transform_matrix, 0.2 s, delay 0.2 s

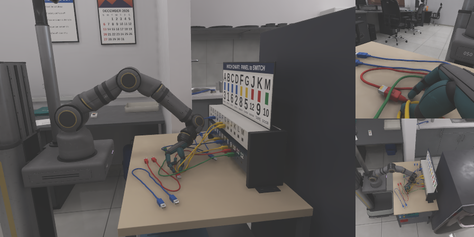R 440 -142 13, 4 -64 -77, -100 -6 0, 5, tips 14 26 104, 13 50 105, 6 37 57. Base. Camera 352 -933 394, 12 97 -23, 99 -13 -3
matrix: 0.046 -0.998 0.041 0.440 -0.767 -0.062 -0.639 -0.142 0.640 -0.002 -0.768 0.013; gripper: 0.005; thumb: 0.014 0.026 0.104; index: 0.013 0.050 0.105; middle: 0.006 0.037 0.057
base: 0.000 0.000 0.000

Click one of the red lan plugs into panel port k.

matrix: 0.047 -0.998 0.039 0.438 -0.769 -0.062 -0.637 -0.144 0.638 0.000 -0.770 0.011; gripper: 0.018; thumb: 0.013 0.018 0.105; index: 0.013 0.059 0.105; middle: 0.006 0.037 0.061
